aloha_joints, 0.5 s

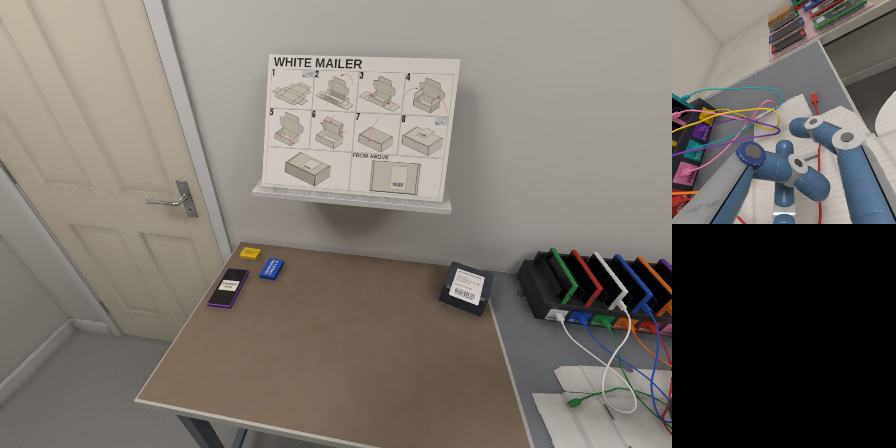R joints 63 38 10 113 39 -46 125, 336 -576 121, 13 -91 -38, -54 26 -80, 23, tips 0 28 101, 13 7 146, -13 8 146. Torso joints 530. Base. Camera 26 165 720, 79 13 -60, 17 -99 0
[1.101, 0.669, 0.177, 1.977, 0.689, -0.808, 2.182, 0.16, 0.000, 0.028, 0.101, 0.013, 0.007, 0.146, -0.013, 0.008, 0.146, 0.530, 0.000, 0.000, 0.000]

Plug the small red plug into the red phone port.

[1.149, 0.675, 0.115, 1.765, 1.175, -0.497, 1.973, 0.16, 0.000, 0.028, 0.102, 0.013, 0.008, 0.146, -0.013, 0.009, 0.145, 0.530, 0.000, 0.000, 0.000]
